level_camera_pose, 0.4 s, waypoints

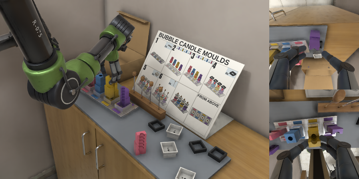R -87 542 928, 1 100 -1, 70 -1 -71, 26, tips 0 -21 145, 12 22 146, -12 21 146. L -299 553 1038, 35 91 23, -55 0 83, 41, tips 0 29 145, 12 -29 146, -12 -29 146. Base. Camera 678, 2 54 84, 100 -3 0
R478636482501600499570499429026t500500500i500500500m500500500 L425638509535591523445500583041t500500500i500500500m500500500 B500500500

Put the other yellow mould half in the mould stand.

R479640483501600498570498429010t500509497i500490497m500493498 L425645509535590524445500583041t500501500i500501500m500502500
